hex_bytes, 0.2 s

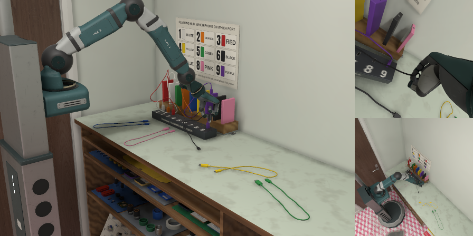R 136 619 1836, 0 100 0, 95 0 31, 0, tips 18 41 106, 19 51 107, 7 45 63. Base. Camera 732, 0 32 95, 100 1 0

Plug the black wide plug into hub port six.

6EE8328EC80F80685FFFF800800800800800800800800800800800800
